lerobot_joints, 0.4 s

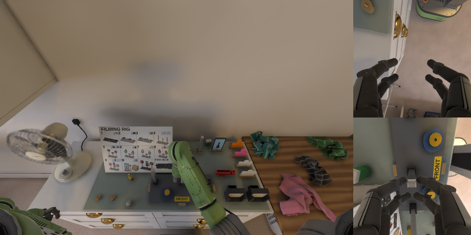R joints -29 -19 56 70 128 137 -21, 409 -11 110, -1 0 -100, -100 2 1, 20, tips 18 -19 146, 18 17 146, -18 10 144, -18 -10 143. L joints 72 -4 24 95 117 151 55, 196 550 103, 0 0 -100, -99 -16 0, 59, tips 18 38 146, 18 -37 147, -18 -37 147, -18 37 147. Torso joints 794. Base. Camera 114 2 844, 72 0 -70, 0 -100 0
{"right_j1.pos": -29.4, "right_j2.pos": -18.7, "right_j3.pos": 55.8, "right_j4.pos": 69.8, "right_j5.pos": 128.4, "right_j6.pos": 136.8, "right_j7.pos": -21.3, "right_grip.pos": 16, "right_thumb_x.pos": 18.2, "right_thumb_y.pos": -18.5, "right_thumb_z.pos": 145.9, "right_index_x.pos": 18.4, "right_index_y.pos": 17.2, "right_index_z.pos": 146.2, "right_middle_x.pos": -18.4, "right_middle_y.pos": 9.9, "right_middle_z.pos": 143.6, "right_ring_x.pos": -18.4, "right_ring_y.pos": -10.1, "right_ring_z.pos": 143.4, "left_j1.pos": 72.0, "left_j2.pos": -4.5, "left_j3.pos": 23.7, "left_j4.pos": 94.5, "left_j5.pos": 117.3, "left_j6.pos": 151.2, "left_j7.pos": 54.7, "left_grip.pos": 46, "left_thumb_x.pos": 17.9, "left_thumb_y.pos": 37.7, "left_thumb_z.pos": 146.4, "left_index_x.pos": 18.4, "left_index_y.pos": -36.8, "left_index_z.pos": 146.6, "left_middle_x.pos": -18.4, "left_middle_y.pos": -37.4, "left_middle_z.pos": 146.6, "left_ring_x.pos": -18.4, "left_ring_y.pos": 37.5, "left_ring_z.pos": 146.8, "t1.pos": 793.6, "forward.pos": 0.0, "left.pos": 0.0, "turn_left.pos": 0.0}

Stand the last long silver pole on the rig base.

{"right_j1.pos": -29.4, "right_j2.pos": -19.1, "right_j3.pos": 56.9, "right_j4.pos": 69.7, "right_j5.pos": 127.6, "right_j6.pos": 138.0, "right_j7.pos": -22.2, "right_grip.pos": 23, "right_thumb_x.pos": 18.2, "right_thumb_y.pos": -22.9, "right_thumb_z.pos": 147.0, "right_index_x.pos": 18.4, "right_index_y.pos": 22.9, "right_index_z.pos": 146.1, "right_middle_x.pos": -18.4, "right_middle_y.pos": 23.0, "right_middle_z.pos": 147.0, "right_ring_x.pos": -18.4, "right_ring_y.pos": -22.2, "right_ring_z.pos": 146.9, "left_j1.pos": 72.0, "left_j2.pos": -4.5, "left_j3.pos": 23.7, "left_j4.pos": 94.5, "left_j5.pos": 117.3, "left_j6.pos": 151.2, "left_j7.pos": 54.7, "left_grip.pos": 46, "left_thumb_x.pos": 17.9, "left_thumb_y.pos": 37.6, "left_thumb_z.pos": 146.4, "left_index_x.pos": 18.4, "left_index_y.pos": -37.2, "left_index_z.pos": 146.7, "left_middle_x.pos": -18.4, "left_middle_y.pos": -37.5, "left_middle_z.pos": 146.6, "left_ring_x.pos": -18.4, "left_ring_y.pos": 37.7, "left_ring_z.pos": 146.6, "t1.pos": 793.6, "forward.pos": 0.1, "left.pos": 0.0, "turn_left.pos": 0.0}
